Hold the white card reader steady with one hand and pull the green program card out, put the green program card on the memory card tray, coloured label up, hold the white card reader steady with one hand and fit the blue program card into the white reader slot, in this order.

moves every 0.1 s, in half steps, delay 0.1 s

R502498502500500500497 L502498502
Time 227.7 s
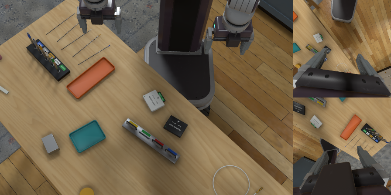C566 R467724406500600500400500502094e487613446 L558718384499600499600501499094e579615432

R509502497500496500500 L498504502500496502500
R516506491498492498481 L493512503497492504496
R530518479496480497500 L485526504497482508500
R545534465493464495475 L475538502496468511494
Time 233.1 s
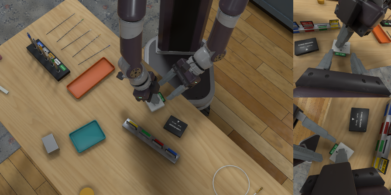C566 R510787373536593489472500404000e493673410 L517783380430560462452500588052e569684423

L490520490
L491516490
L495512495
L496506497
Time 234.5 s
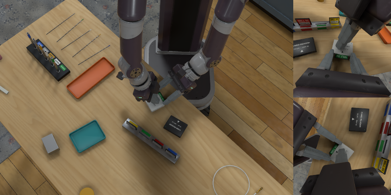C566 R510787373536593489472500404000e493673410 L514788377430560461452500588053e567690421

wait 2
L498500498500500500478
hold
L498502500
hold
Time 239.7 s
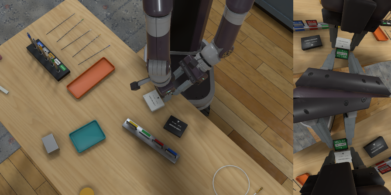C566 R516783380510599506549501413051e507664408 L523781382430560461452500588042e573680423

R507508507500502502500
R505504507
R503502505
hold
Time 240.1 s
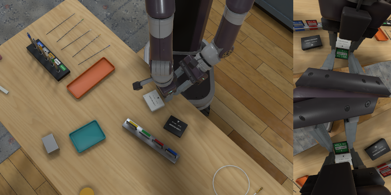C566 R517784380509599506548501412050e509665408 L523781382430560461452500588042e573680423

hold
R502498500500500500480
hold
hold
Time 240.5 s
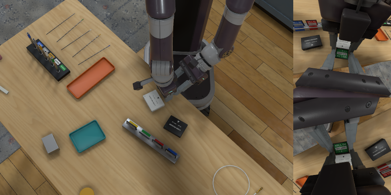C566 R518785381509599506548501412042e509666408 L523781382430560461452500587042e573680423

hold
R500498502
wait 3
L500498502500500500512
hold
hold
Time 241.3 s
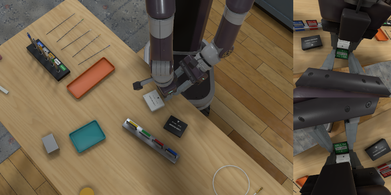C566 R518785381509599507548501412042e509666408 L523781382430560461452500588043e573680423

L502498502
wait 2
R500496500
R496496499 L504494503
R489490496 L506486503498502500500
R479482490 L508478501494504497500
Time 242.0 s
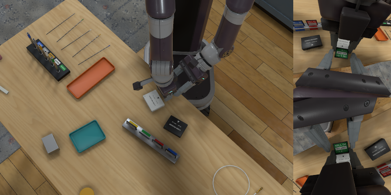C566 R517784380509599507548501412042e509665408 L523780382430560461452500588054e573680423

R465470482498508502500 L509470497485510491500
R446460472496520501500 L508464489474518483500e505466505
R429456462496536501500 L505464481464526474500
R418460456496550501500 L505470472457532466500
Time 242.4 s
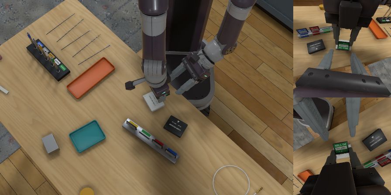C566 R510779376509599504542500409042e504661408 L525775381431560460458512590054e574674425

R413468453496562501500e469492501 L506476466452536463500e497476495
R409472450497570504500 L506476463450538461500e495478493
R409480452500574502500 L506482463450538459500e495482495
R409488452500574502500 L507484461451538457500e496490497
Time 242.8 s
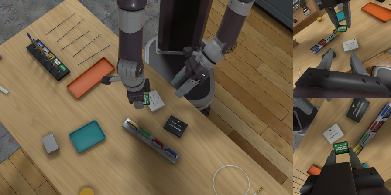C566 R495773368509600499508498400042e493659408 L526770375436563456484545588054e574669424

R409494452500574502500 L507486461453540457500
R408498454502574500500 L505486458455540458500
R408504454502574500500 L505488456455542456500
R410512454502572502500 L505492456455542456500
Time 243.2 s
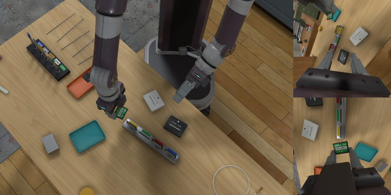C566 R476771358507600495456499410042e482664406 L527767367443566451525571566054e574668424

R416522457502568502500 L505494456457544456500
R426532461502562502500 L506496454457544456500
R440538469500550502500 L506496452457544456500
R457538478497534504500 L504500452459544454500
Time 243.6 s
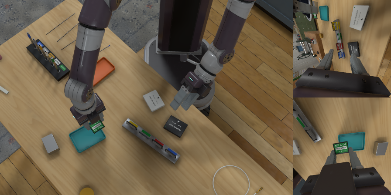C566 R455775347504600495415501447042e474677402 L528766356448567446567570523054e574671424

R476530488497520504500 L502502452461546455500
R491520494500510502500 L503506450461546455500
R498510500 L501512447461546457500
R502502502 L499518445463546455500
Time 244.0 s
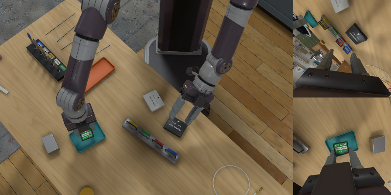C566 R449782344502600494407500463042e471689402 L528767345452567443587545479054e574677422

L495524444467542458500
L491532446472534465500
L489536456478524476500
L492534466486514485500
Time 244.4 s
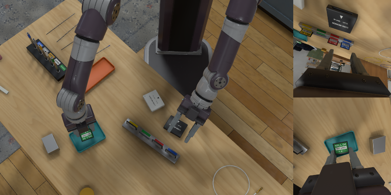C566 R448782344502600494407500463042e471689402 L527771335454567442585513449054e572687415

Re499496496 L494526479493506493500e494526487
L496516489498502498500
L496508497
hold
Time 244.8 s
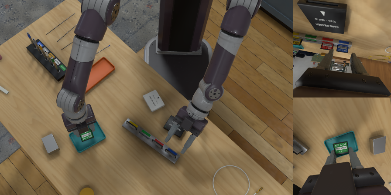C566 R449783344502600494407500463042e471688401 L525778327456567440580500440054e571694411

hold
hold
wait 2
L504496503
hold
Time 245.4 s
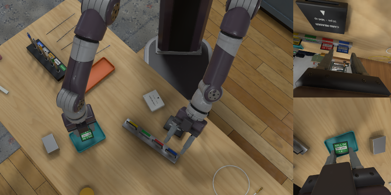C566 R449782344502600494407500463042e471688401 L524779327455567440580500440054e570695411

hold
hold
R504502503
R504508503
R506518503
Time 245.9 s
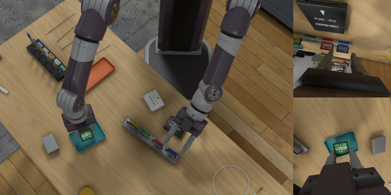C566 R449783344502600494407500463042e471689401 L524778327455567440580500440054e571695411

R505524505498502500500
R505528505
R503524505
R504520503
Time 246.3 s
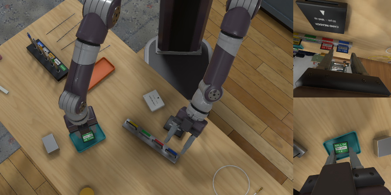C566 R449788344502600494407500464042e471693401 L524779327455567440580500440054e571695411

R504514503
R502508502
R502502502
hold
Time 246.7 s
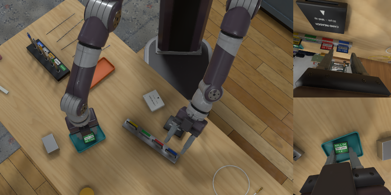C566 R449791344502600494407500463042e471697402 L524778327455567440580500440054e571695411

R502502502500500500510
R502502502500500500508
hold
hold
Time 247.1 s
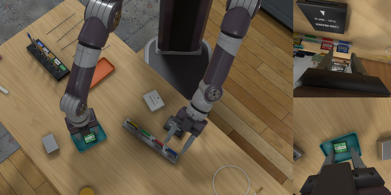C566 R449791344503600494407500464051e471698402 L524779327455567440580500440054e570695411

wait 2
R501496504 L500500500500500500497
R503488505 L500502498500498500494
R505474505 L498508498
R511460508498502498496e499444494 L499510496498498500500
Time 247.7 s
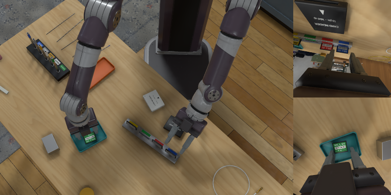C566 R449791344503600494407500464050e471696402 L524779327456567440580500440048e570695411

R525452519499510494500 L497510495498498500500
R541450531498518486489 L497510495
R565456546498528475500 L497510495
R582462557498536467486 L499506496500500500497
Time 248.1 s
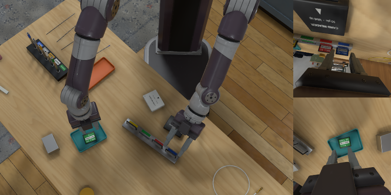C566 R454782347507599492405504470035e471681401 L523782325457567440581500441048e569699410

R594470565499542459500 L498504498500500500497
R602478566498546453488 L500506500
R605486565498548451500 L500504500
R605492561499548449491 L500500500
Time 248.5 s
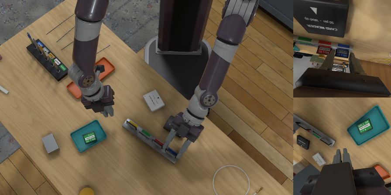C566 R470777357526596486403525493009e472667407 L522783324457567440581500441045e569701409

R606498555497546447500
R603506550497542447500e505526519 L502498502500498500485
R593518538496536453500
R580526528497528461500
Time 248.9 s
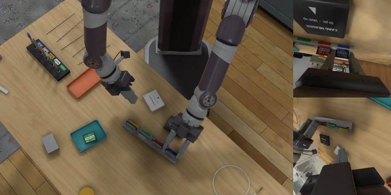C566 R494776370552580470424560526000e474667412 L522784324457567440581500442042e568701409

R560528516498518473500
R543526509499510484500
R526518504499504492500
R514512502499502496500
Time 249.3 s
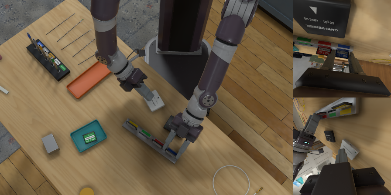C566 R506782374562568461442573535000e477676413 L522784324457567439581500442042e568701409

hold
hold
hold
R500502500 L502494502
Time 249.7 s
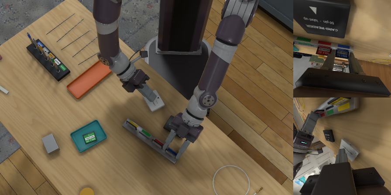C566 R508784374563567460443575535000e477679413 L522784324457567439581500442042e568701409

R500506498 L502490502
R500510498 L502478502
R500512498502502500500 L503468505500500502500
R500512498 L506458511503496507500
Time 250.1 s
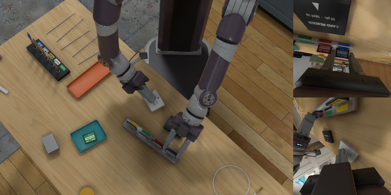C566 R508786373563567460444575535000e477680412 L522781324457567439582500442042e568700409

R500512500 L511454520506490511500
R502510502 L513454533513480520500
R502514502 L515462545517472531500
R502516502 L516474551523464543500
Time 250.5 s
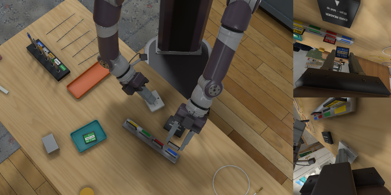C566 R508787373563566460444575536000e477682412 L524772329456566439586512451042e570691412

R502518502 L515484553526458549500
L513490553528456551500
L509494552528456551500
L509500552532456552500
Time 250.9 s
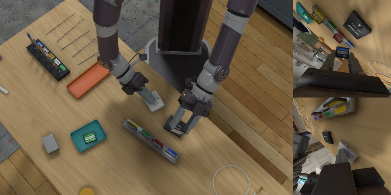C566 R507787373564565459445576535000e476683412 L528769340453561437586549483042e574686422

L507502552534458550500
L507504552538460549500
L505506552541460548500
L505510552545462546500
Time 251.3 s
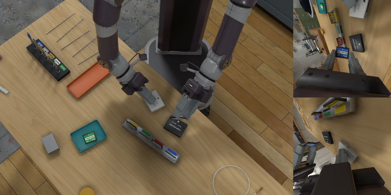C566 R507787373564565459445576535000e476683412 L529769350450559437566573517042e576682428

L503512551547462545500
L501514551550462541500
L501514551552464537500
L500516549555464536500
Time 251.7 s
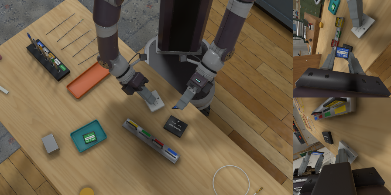C566 R507787373564565459445576535000e476683412 L530771361448563442531577556042e576677429

L498516546555462536500
L496520546555460534500
L494522546555460532500
L492526545554460530500
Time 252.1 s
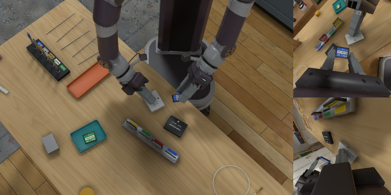C566 R507787373564565459445576535000e476683412 L530775372445570455490548587042e575673426

L489528543552460527500
L482534535547464522500
L475538528537468519500
Re506510501 L473536518524478512500e467522470
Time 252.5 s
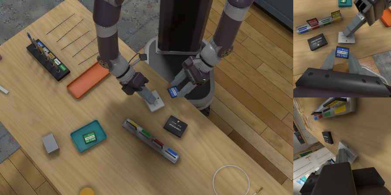C566 R507787373564565459445576535000e476683412 L527782380442574465460511591042e572674422

L476530508515486507500
L484522501508494503500
L490514498
L494504497
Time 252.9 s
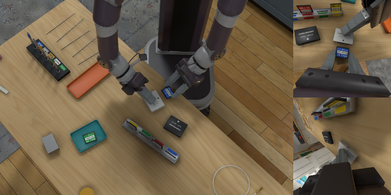C566 R507787373564565459445576535000e477683412 L523788382442574468452500588042e566679418

hold
hold
hold
L500500498
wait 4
L499502496
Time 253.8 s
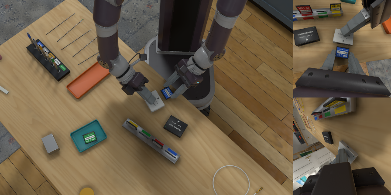C566 R507787373564565459445576535000e477683412 L522788382441574467452500588042e566679418

hold
hold
hold
L498502498
L497502495500500502500
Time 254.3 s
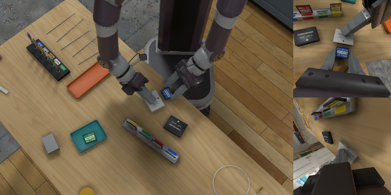C566 R507787373564565459445576535000e477683412 L522788382441574467452500588042e566680418

L495504493
L495506491499502504500
L495506493
L497502495
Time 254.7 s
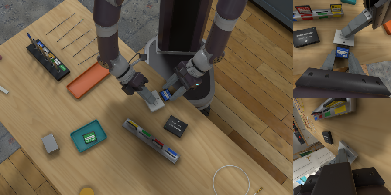C566 R507787373564565459445576535000e477683412 L521789381440573467452500588042e566681417

L497502495
hold
hold
L500500500502500500500
hold
